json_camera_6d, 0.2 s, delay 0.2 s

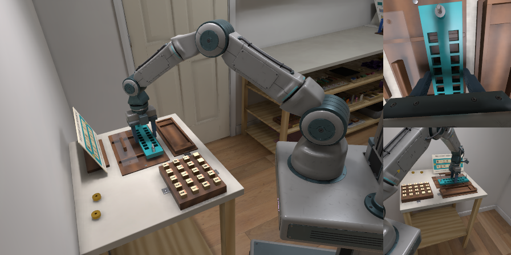R -186 37 1101, 8 86 50, 91 -27 32, 65. Base. Camera 615, -8 -86 -51
{"arm": {"position": [-0.186, 0.037, 1.101], "rotation": [-0.410, -0.431, 0.804, 0.908, -0.275, 0.316], "gripper": 0.065}, "base": [0.000, 0.000, 0.000]}

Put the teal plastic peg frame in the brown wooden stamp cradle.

{"arm": {"position": [-0.177, 0.017, 1.094], "rotation": [-0.410, -0.431, 0.804, 0.908, -0.274, 0.317], "gripper": 0.055}, "base": [0.000, 0.000, 0.000]}
